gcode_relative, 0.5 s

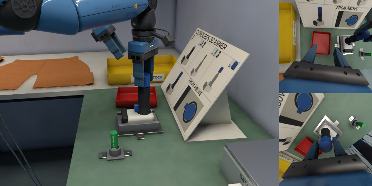R 553 26 164, 0 0 -100, -71 -70 0, 47. L 512 206 206, 52 -18 -84, -32 -95 0, 56. Base. Camera 377 -628 427, 22 88 -42, 97 -24 -1

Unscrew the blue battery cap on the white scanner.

T1 G91 G1 X0.3 Y0.2 Z0.3 A0.1 B0.0 C-59.4 S46.8
